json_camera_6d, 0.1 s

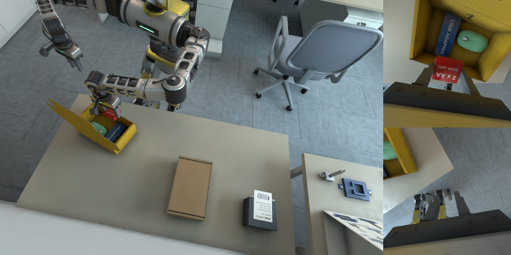R -539 -286 930, -9 47 88, -87 -47 16, 35. L -365 -71 902, -8 47 88, -91 -39 12, 59. Base. Camera 916, 9 -47 -88
{"right": {"position": [-0.539, -0.286, 0.930], "rotation": [-0.488, 0.746, -0.453, -0.868, -0.470, 0.161], "gripper": 0.035}, "left": {"position": [-0.365, -0.071, 0.902], "rotation": [-0.399, 0.794, -0.459, -0.913, -0.390, 0.120], "gripper": 0.059}, "base": [0.000, 0.000, 0.000]}

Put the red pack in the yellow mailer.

{"right": {"position": [-0.539, -0.286, 0.930], "rotation": [-0.488, 0.746, -0.453, -0.868, -0.470, 0.162], "gripper": 0.035}, "left": {"position": [-0.411, -0.076, 0.907], "rotation": [-0.473, 0.759, -0.447, -0.877, -0.457, 0.150], "gripper": 0.056}, "base": [0.000, 0.000, 0.000]}
